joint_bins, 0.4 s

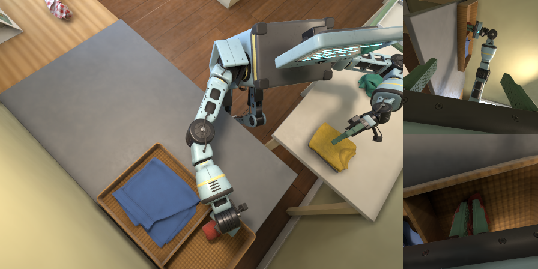R joints 128 39 -96 49 -78 84 65, 680 -390 41, 7 14 -99, 82 55 13, 8. L joints 133 75 -93 127 -32 26 -149, 471 150 220, 30 -93 -21, 0 -22 97, 110. Torso joints 297. Base. Camera 616 -608 1041, -30 21 -93, 23 96 14

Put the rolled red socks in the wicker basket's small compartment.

127 123 124 118 127 139 124 10 128 128 128 128 128 128 128 255 128 128 128 128
